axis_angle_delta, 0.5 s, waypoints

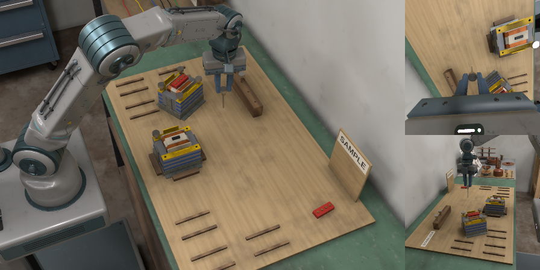R 579 41 206, 1 0 -100, -98 22 -1, 21. Base. Camera 144 -849 1138, 25 61 -76, 92 -39 -1

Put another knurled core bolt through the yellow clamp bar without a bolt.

position: -9.9 -7.0 -0.7; rotation: 0.00 0.01 1.00 59.2; gripper: 1.1
base: 0.0 0.0 0.0
